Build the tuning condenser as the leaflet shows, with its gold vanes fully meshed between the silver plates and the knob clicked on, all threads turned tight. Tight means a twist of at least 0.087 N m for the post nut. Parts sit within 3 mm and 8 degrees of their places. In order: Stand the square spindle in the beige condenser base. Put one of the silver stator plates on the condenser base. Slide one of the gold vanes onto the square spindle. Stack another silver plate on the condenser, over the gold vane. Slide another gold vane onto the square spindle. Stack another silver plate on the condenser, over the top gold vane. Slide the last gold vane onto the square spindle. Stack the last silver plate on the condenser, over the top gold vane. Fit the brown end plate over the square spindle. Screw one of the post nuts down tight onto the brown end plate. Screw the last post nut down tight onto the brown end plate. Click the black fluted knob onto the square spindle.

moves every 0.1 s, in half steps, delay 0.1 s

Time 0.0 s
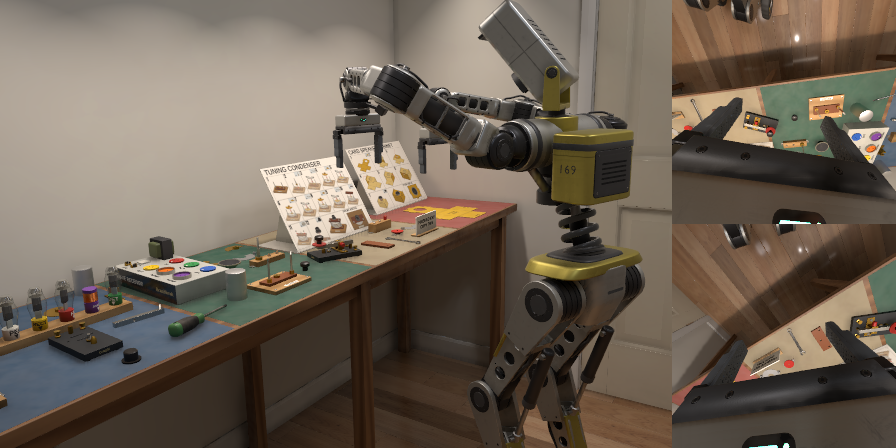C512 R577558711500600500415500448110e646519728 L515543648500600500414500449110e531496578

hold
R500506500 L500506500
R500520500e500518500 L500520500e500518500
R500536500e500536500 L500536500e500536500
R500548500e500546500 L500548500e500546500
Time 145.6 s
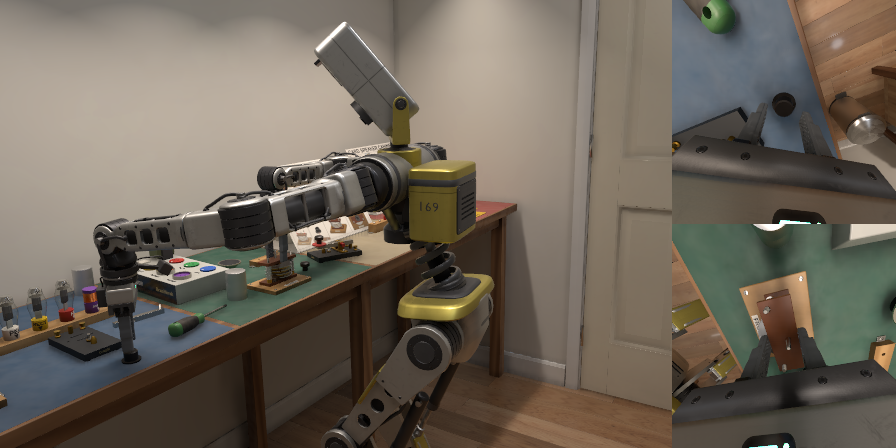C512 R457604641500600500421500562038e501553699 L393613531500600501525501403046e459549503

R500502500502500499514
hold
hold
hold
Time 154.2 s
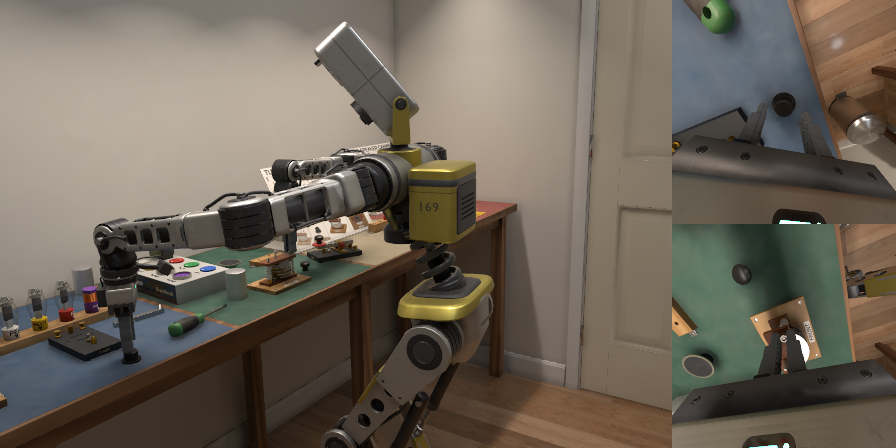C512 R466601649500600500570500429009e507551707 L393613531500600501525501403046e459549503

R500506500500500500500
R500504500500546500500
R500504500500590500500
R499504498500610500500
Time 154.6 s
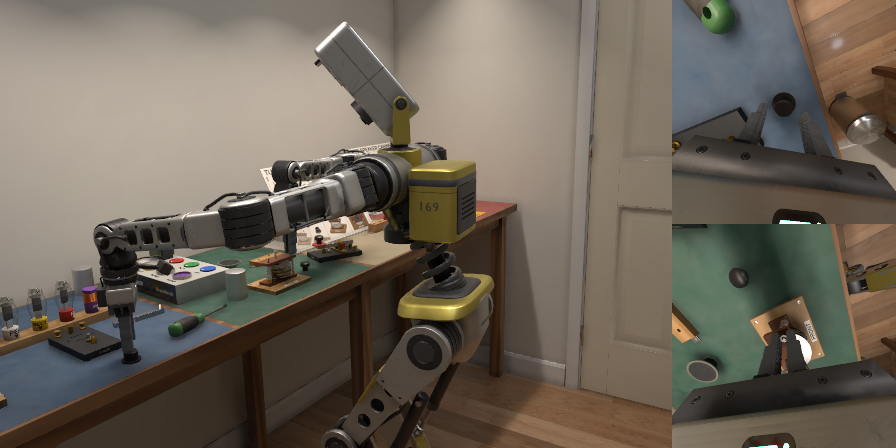C512 R466601649500600500557500418009e507552707 L393613531500600501525501403046e459549503

R499504498500614500500
R499504498500616500500
R499504498500616500500
R499504498501616502500
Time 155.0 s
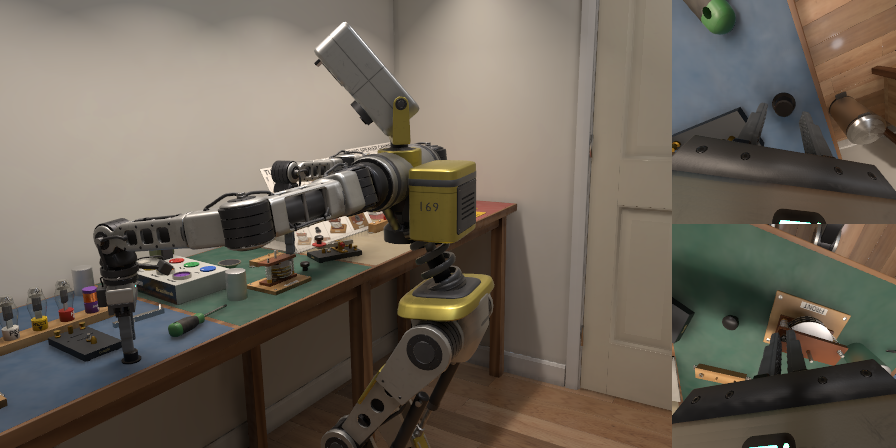C512 R466601649501600500477500403009e507553707 L393613531500600501525501403046e459549503

R499504498501616502500
R499504498498616501500
R499504498498616501500
R499504498500616500500
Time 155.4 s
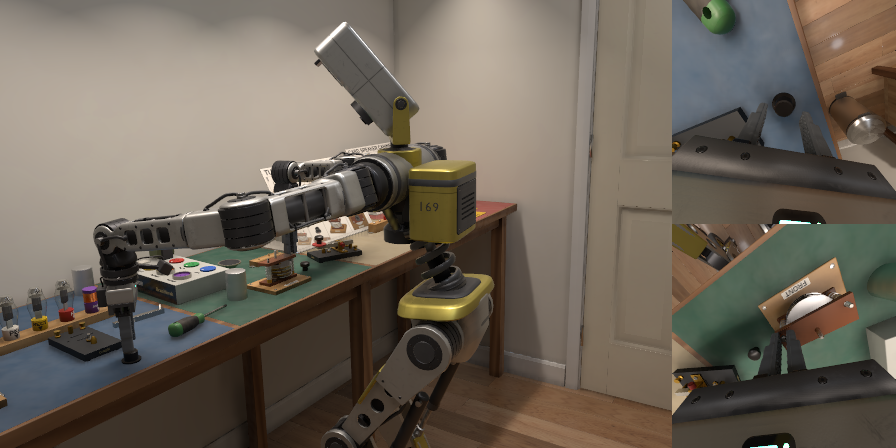C512 R466601649500600500412500452009e507554707 L393613531500600501525501403046e459549503

R499504498500616500500
R499504498501616502500
R499502498501616502500
R499502498500616500500
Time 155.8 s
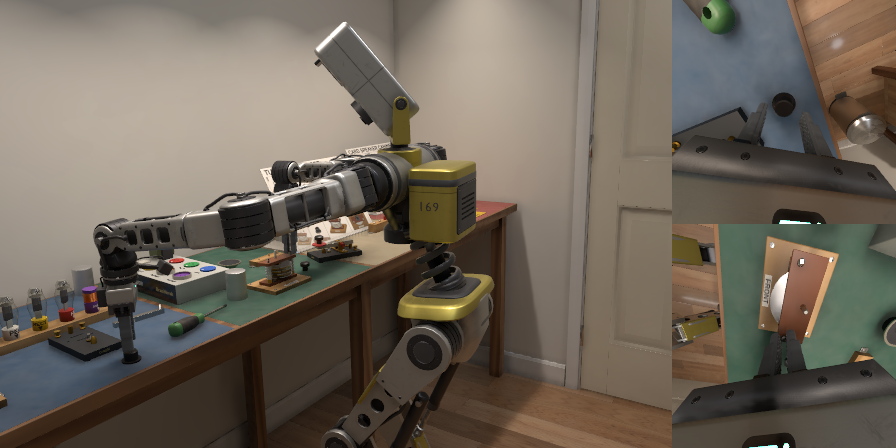C512 R466601649500600500406500534009e507555707 L393613531500600501525501403046e459549503

R499502498500616500500
R499502498501616502500
R499502498501616502500
R499502498498616501500
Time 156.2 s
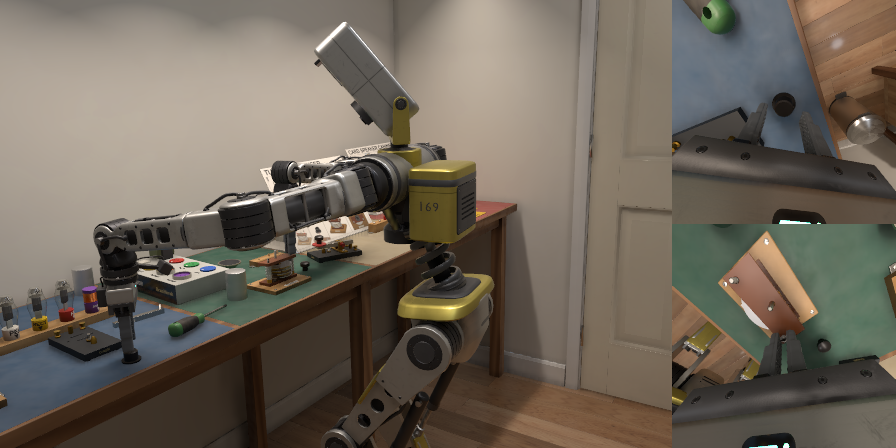C512 R466601649500600500463500593009e507557706 L393613531500600501525501403046e459549503

R499502498498616501500e500502500
R499502498500616500500e500484504
R499502498500616500500
R500502500501616502500
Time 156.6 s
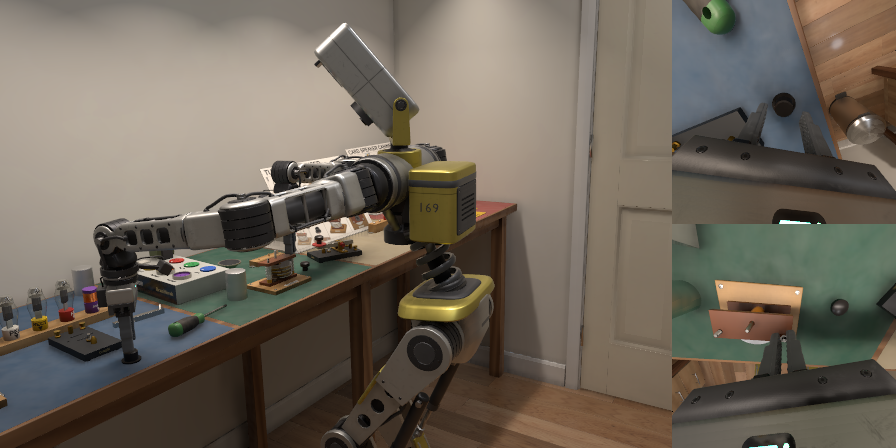C512 R466601649501600500545500589009e507556706 L393613531500600501525501403046e459549503

R500502500501616502500
R500502500500616500500
R499502498500614500500
R499502498500614500500
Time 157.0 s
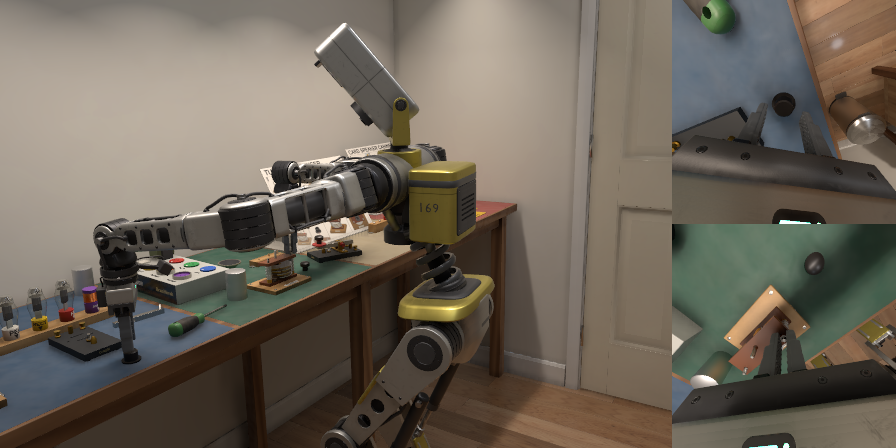C512 R466601649500600500597500526009e508557706 L393613531500600501525501403046e459549503

R499502498500606500500
R500502500500568500500
hold
hold
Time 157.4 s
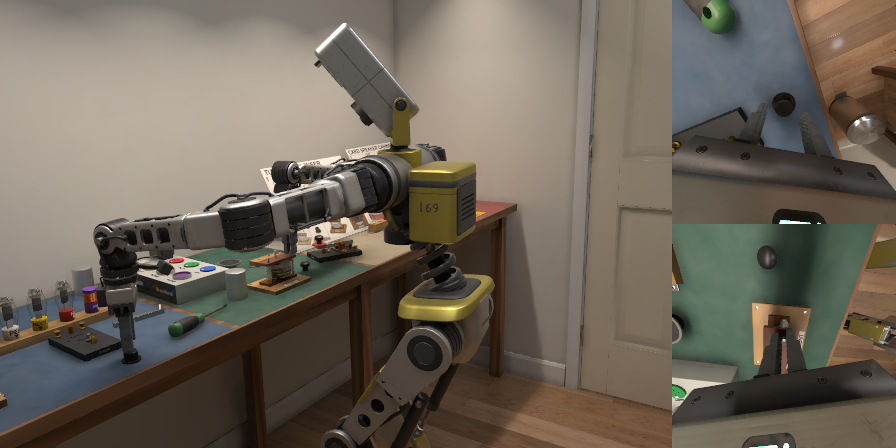C512 R466601649500600500594500465009e507559706 L393613531500600501525501403046e459549503

hold
R499502498500500500510
R499502498500500500508
hold
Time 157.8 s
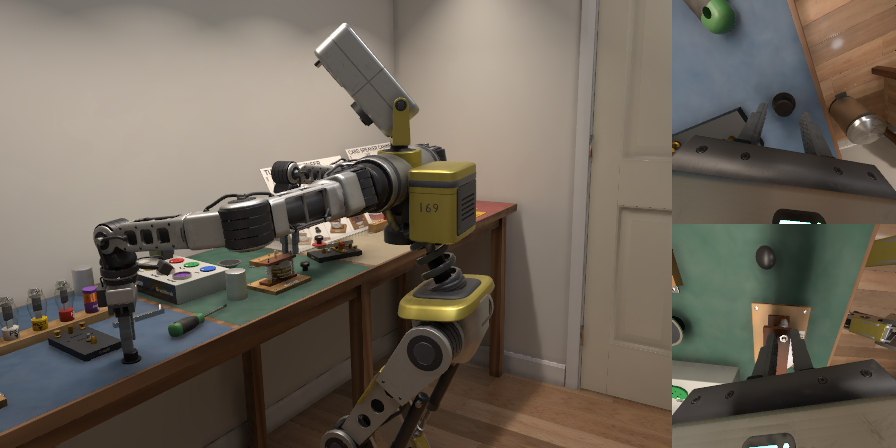C512 R466601648500600500594500465019e507559706 L393613531500600501525501403046e459549503

hold
R501500502500474500500
R500498500500428500500
R500498500500394500500
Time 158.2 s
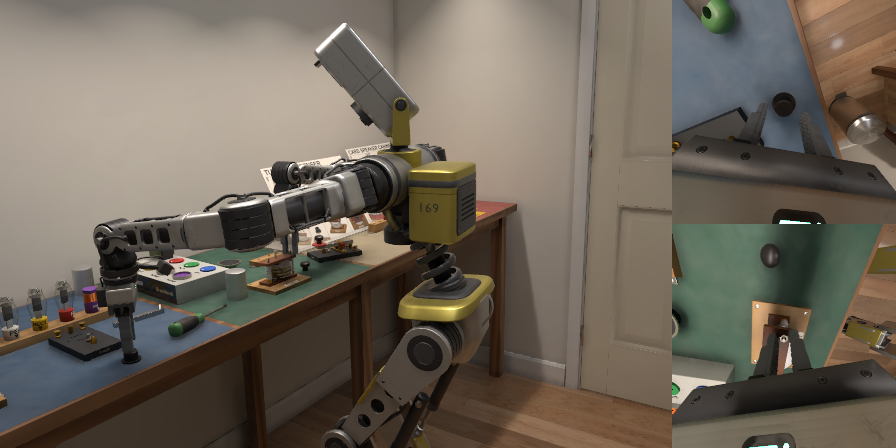C512 R466602649500600500598500479017e507559706 L393613531500600501525501403046e459549503

R500500500500384500500
R498500501500382500500
R498500501500382500500
R500500500499382498500
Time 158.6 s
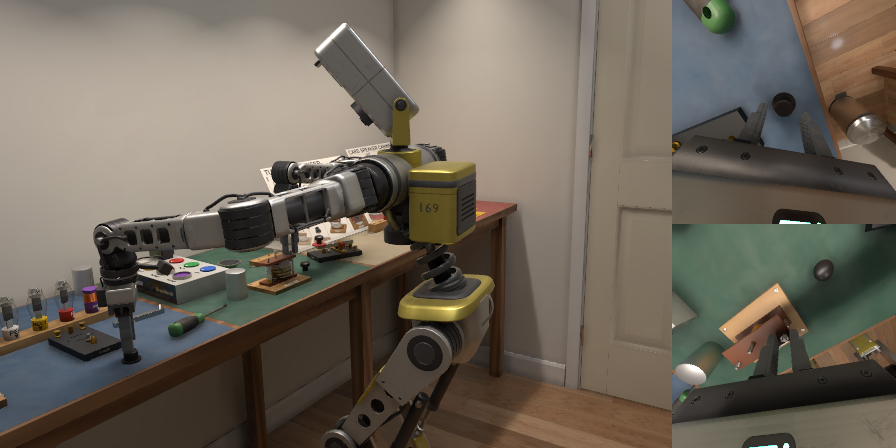C512 R466601648500600500580500560017e507557706 L393613531500600501525501403046e459549503

R500500500499382498500
R500500500500382500500
R500500500498382501500
R500500500498382501500
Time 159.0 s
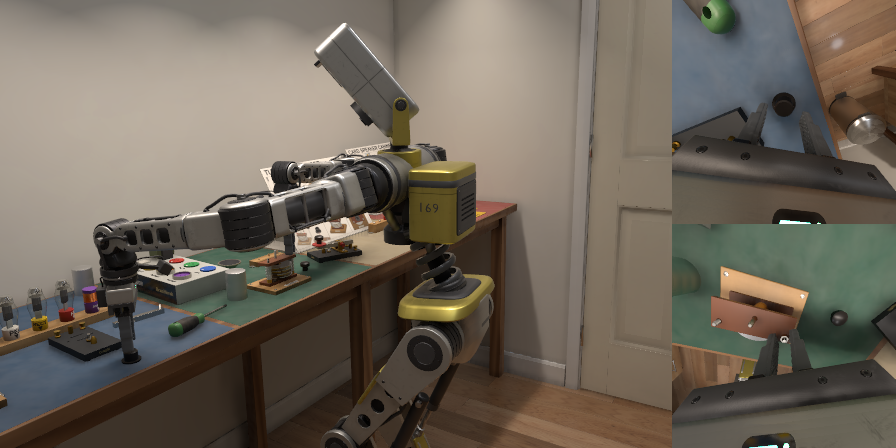C512 R466601648500600500506500600017e507555707 L393613531500600501525501403046e459549503

R500500500500382500500
R500500500500382500500
R500500500500382500500
R500500500500382500500
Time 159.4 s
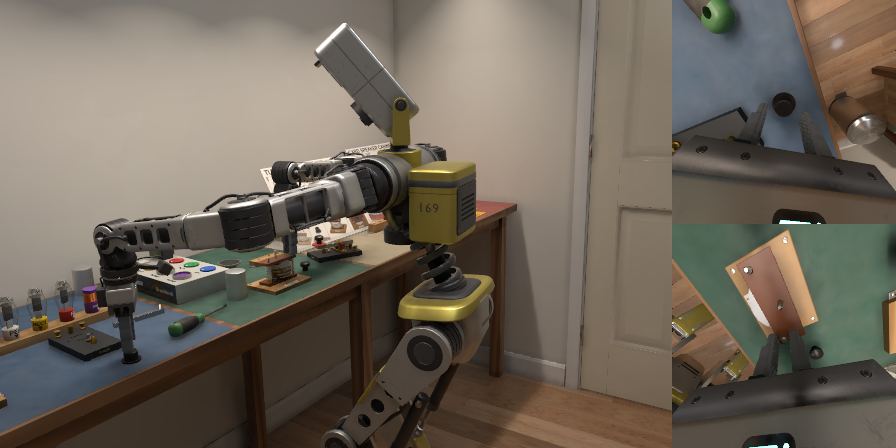C512 R466601649500600500427500569017e507554707 L393613531500600501525501403046e459549503

R500498500500382500500
R500500500500382500500
R500500500500382500500
R500500500500382500500
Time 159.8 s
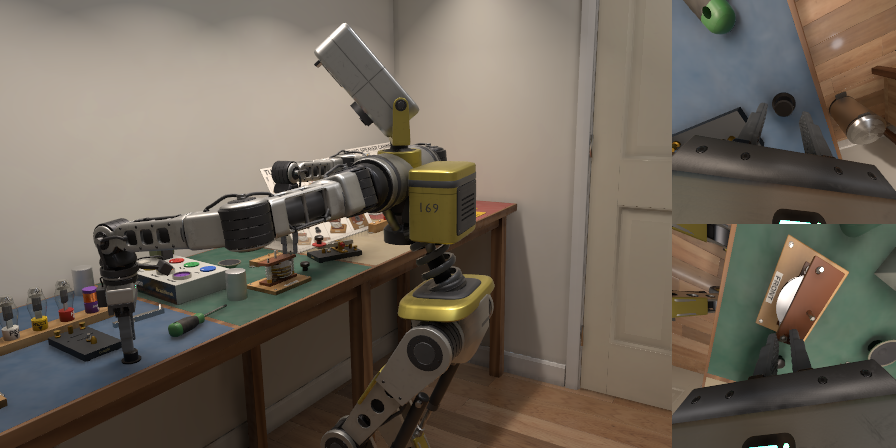C512 R466601649500600500401500489017e507552707 L393613531500600501525501403046e459549503

R500500500500382500500
R500500500499382498500
R500500500500382500500
R500500500500382500500
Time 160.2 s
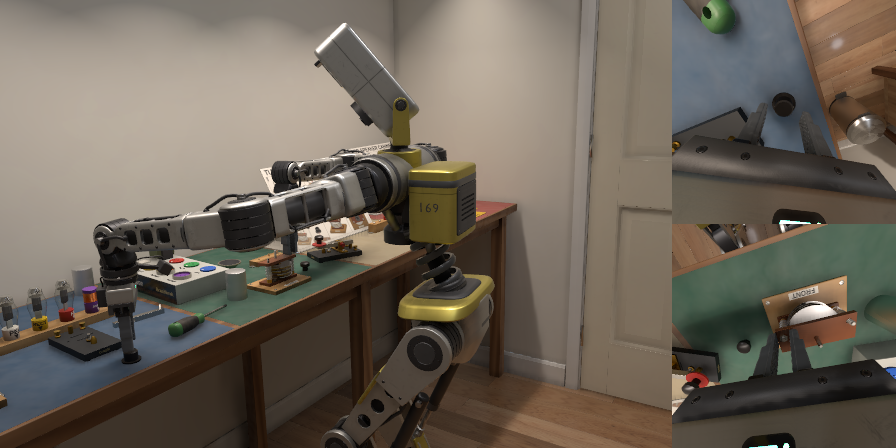C512 R466601649500600499445500417017e508552707 L393613531500600501525501403046e459549503

R500500500500382500500
R500500500500408500500
R500500500500454500500
hold
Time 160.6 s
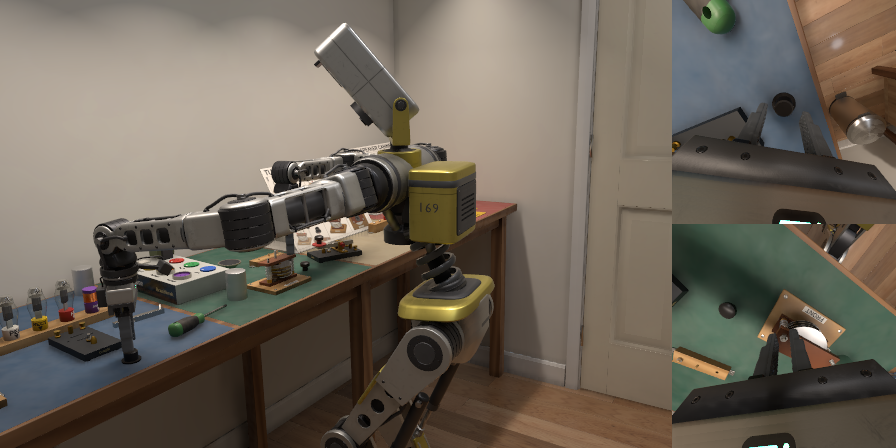C512 R466601649500600499515499401017e508551707 L393613531500600501525501403046e459549503

R500500500500498500500
hold
hold
R500500500500502500483
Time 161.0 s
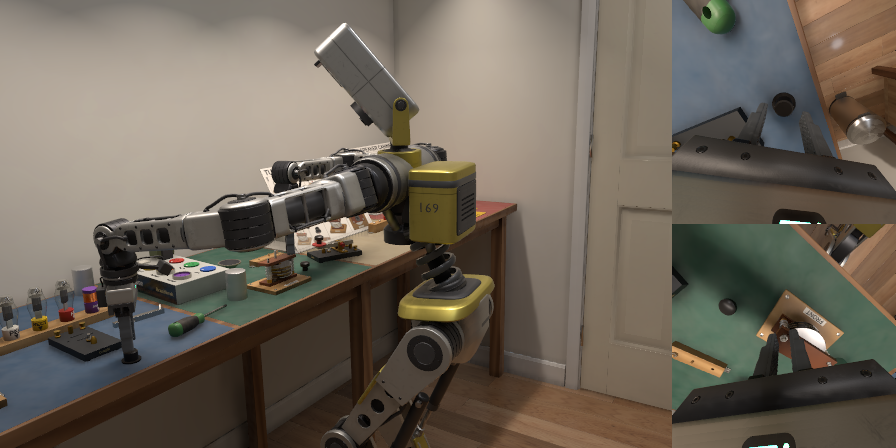C512 R466601649500600499517499401017e508551707 L393613531500600501525501403046e459549503

hold
hold
hold
R500500500500526500500
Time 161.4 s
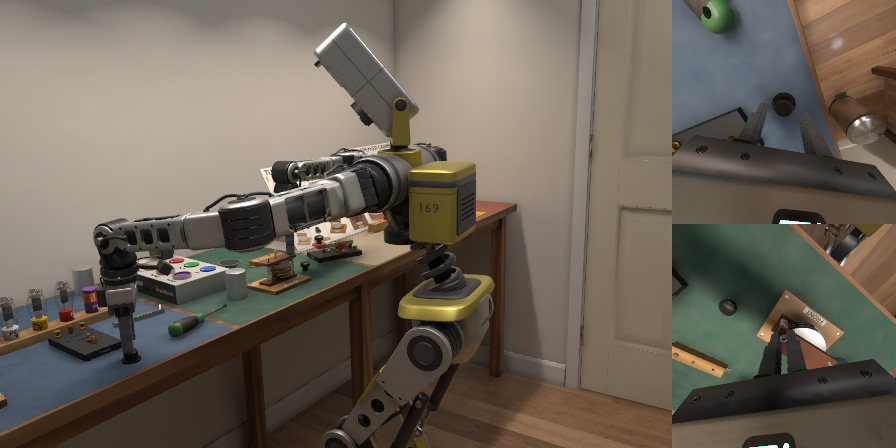C512 R466601649500600499516499401009e508551707 L393613531500600501525501403046e459549503

R499500498500572500500
R501500497500606500500
R501500497500616500500
R501500497500618500500
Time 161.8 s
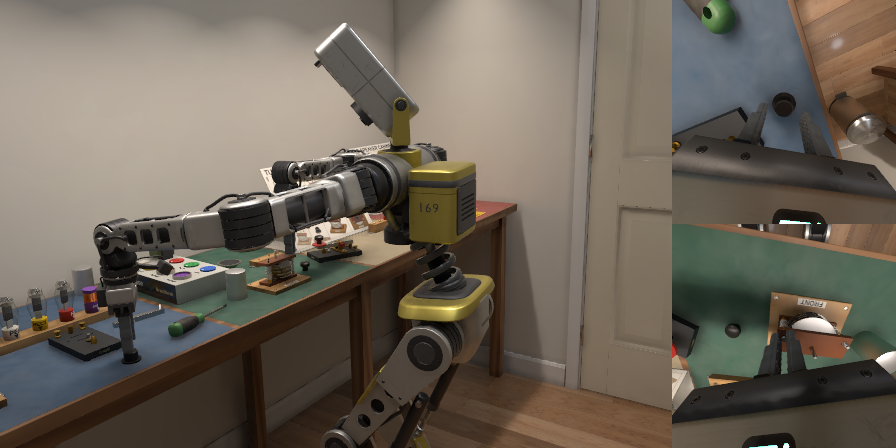C512 R466601649500600500461500408009e507551707 L393613531500600501525501403046e459549503

R501500497500618500500
R501500497500618500500
R501500497500618500500
R499500498500618500500
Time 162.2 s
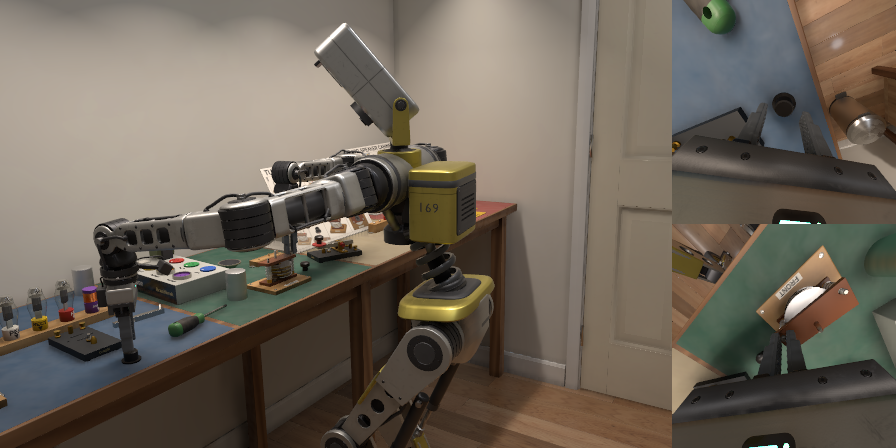C512 R466601649500600500404500471009e507552707 L393613531500600501525501403046e459549503

R499500498500618500500
R499500498500618500500
R499500498501618502500
R499500498501618502500
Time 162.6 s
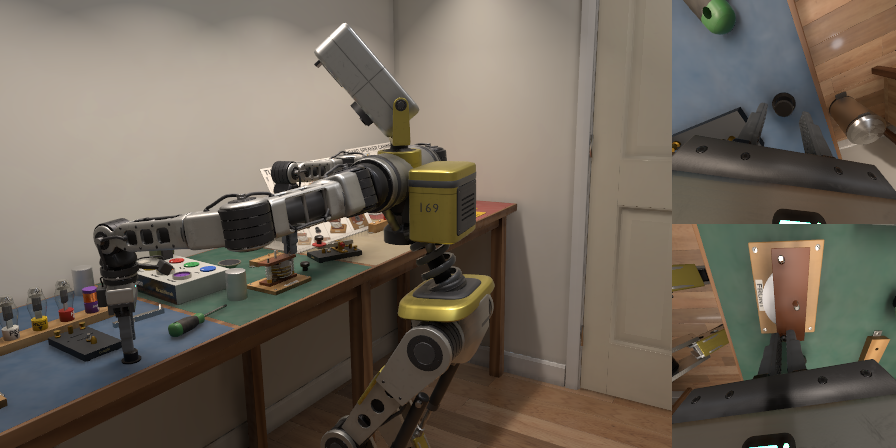C512 R466601649501600500416501554009e507553707 L393613531500600501525501403046e459549503

R499502498499618503500
R499502498499618503500
R499502498500618500500
R499502498500618500500
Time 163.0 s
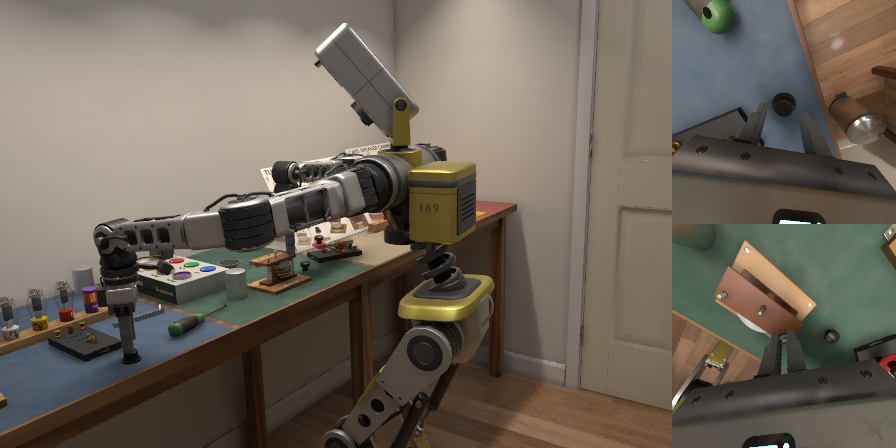C512 R466601649500600500488500599009e508554707 L393613531500600501525501403046e459549503

R499502498500620500500
R499502498500620500500
R499502498500618500500
R499502498500618500500
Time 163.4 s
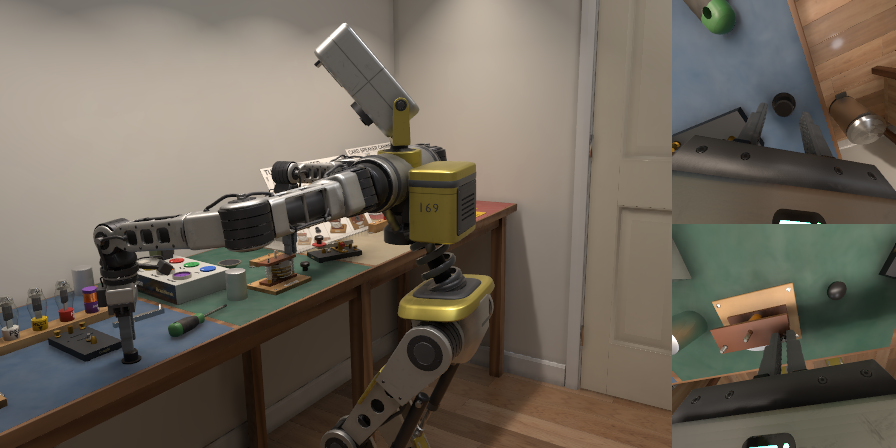C512 R466601649500600500569500573009e507556707 L393613531500600501525501403046e459549503

R499502498500618500500
R499502498500618500500
R499502498500618500500
R499502498500592500500
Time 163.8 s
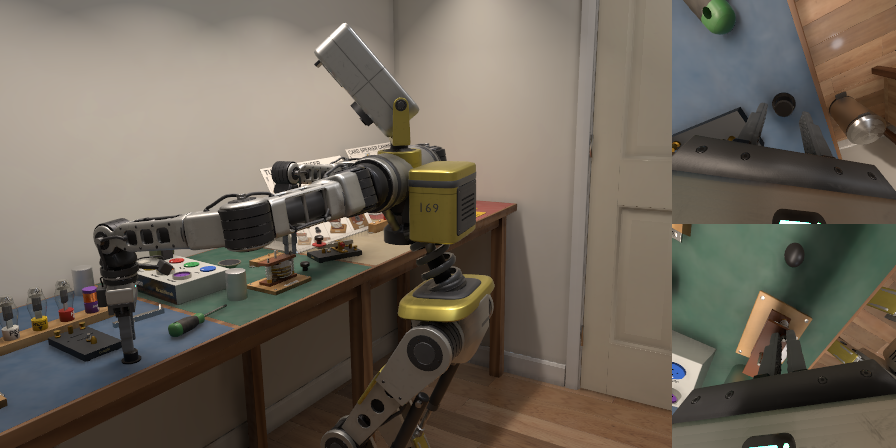C512 R466602648500600500600500494009e508558706 L393613531500600501525501403046e459549503

R499502498500546500500
hold
hold
R499502498500500500510
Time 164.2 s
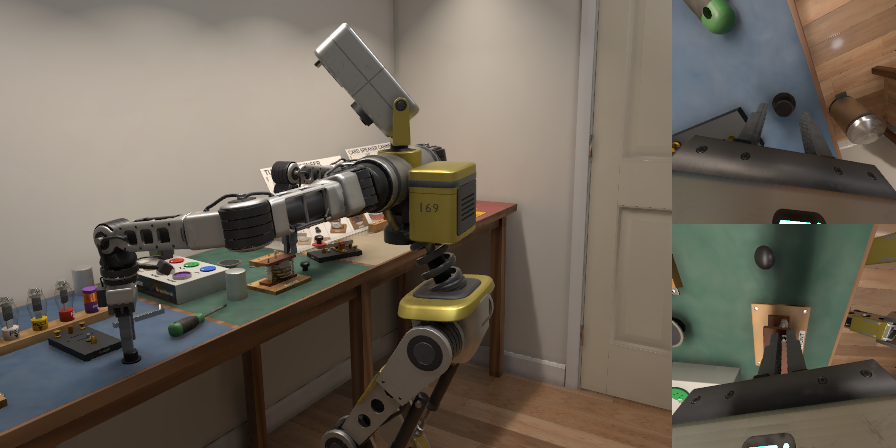C512 R466602648500600500593500463009e507559706 L393613531500600501525501403046e459549503

R499502498500500500508
R500500500500490500500
R501500502500450500500
R501500502500408500500
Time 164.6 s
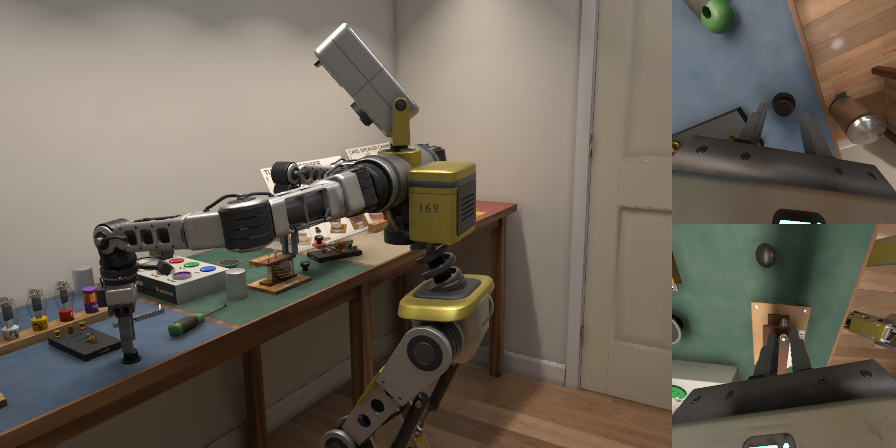C512 R466602648500600500595500470017e507559706 L393613531500600501525501403046e459549503

R500500500500386500500
R500500500500382500500
R500500500500382500500
R500500500500382500500
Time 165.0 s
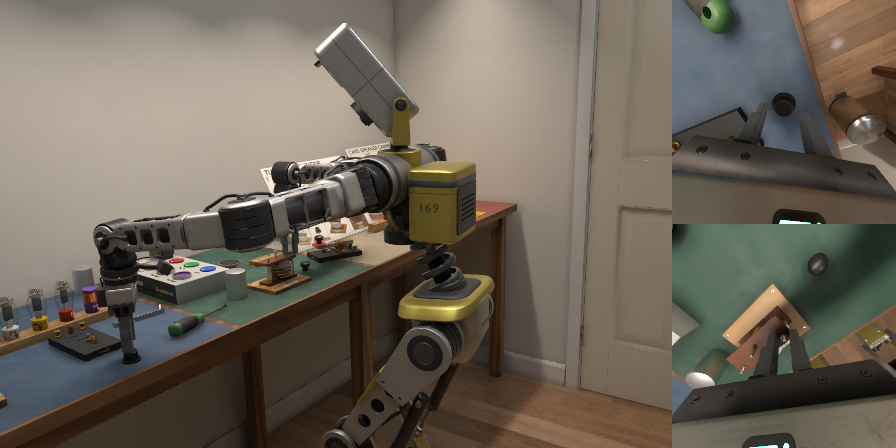C512 R466602648500600500587500550017e507557706 L393613531500600501525501403046e459549503

R500500500500382500500
R500500500500382500500
R500500500500382500500
R500500500500382500500
